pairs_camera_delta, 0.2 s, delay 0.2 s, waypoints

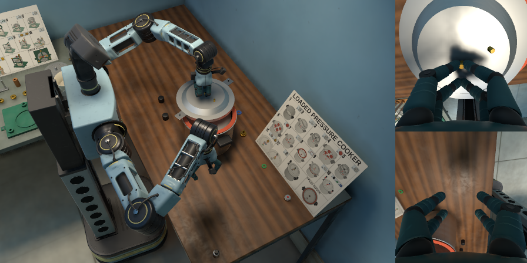R 20 138 1237, 0 62 78, -94 28 -22, 53, tips 19 -34 131, 19 35 131, -19 35 131, -19 -34 131. L 16 -160 1448, -5 58 81, 22 80 -56, 2, tips 19 10 130, 19 -8 131, -19 -4 130, -19 5 130. Base. Camera 1282, 0 -62 -78

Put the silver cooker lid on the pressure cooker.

R: position x=-1 y=-1 z=+0 rotation rx=+0.0 ry=+0.2 rz=+0.0 index index_x=+0 index_y=+0 index_z=+0 middle middle_x=+0 middle_y=+0 middle_z=+0 ring ring_x=+0 ring_y=+0 ring_z=+0 | L: position x=+18 y=+44 z=-31 rotation rx=-0.1 ry=+0.2 rz=-0.9 grip=-2 thumb thumb_x=+0 thumb_y=-25 thumb_z=-15 index index_x=+0 index_y=+39 index_z=-32 middle middle_x=+0 middle_y=+36 middle_z=-31 ring ring_x=+0 ring_y=-36 ring_z=-30 | base forward=+0 left=+0 turn_left=+0.0
